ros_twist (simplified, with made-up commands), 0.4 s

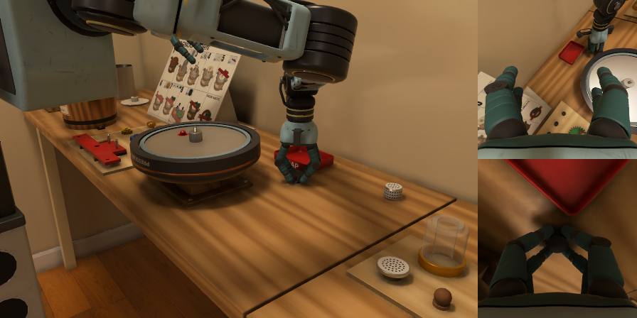R 511 -158 816, 0 0 -100, 56 -83 0, 10, tips 19 -13 130, 19 13 130, -19 14 130, -19 -15 131. L 485 142 1093, 53 -57 -63, -82 -52 -22, 112, tips 19 66 131, 19 -66 131, -19 -66 131, -19 66 131. Base. Camera -185 -729 1202, 62 69 -36, 74 -67 -2

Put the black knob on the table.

right_twist: {linear: {x: 0.001, y: -0.001, z: 0.000}, angular: {x: 0.00, y: 0.00, z: 0.00}}
right_gripper: {position: 0.038}
right_thumb: {thumb_x: -0.001, thumb_y: -0.041, thumb_z: 0.004}
right_index: {index_x: 0.000, index_y: 0.045, index_z: 0.003}
right_middle: {middle_x: 0.000, middle_y: 0.044, middle_z: 0.003}
right_ring: {ring_x: 0.000, ring_y: -0.042, ring_z: 0.004}
left_twist: {linear: {x: 0.001, y: 0.000, z: 0.000}, angular: {x: 0.00, y: 0.00, z: 0.00}}
left_gripper: {position: 0.112}
left_thumb: {thumb_x: 0.000, thumb_y: 0.000, thumb_z: 0.000}
left_index: {index_x: 0.000, index_y: 0.000, index_z: 0.000}
left_middle: {middle_x: 0.000, middle_y: 0.000, middle_z: 0.000}
left_ring: {ring_x: 0.000, ring_y: 0.000, ring_z: 0.000}
cmd_vel: {linear: {x: 0.000, y: 0.000}, angular: {z: 0.000}}
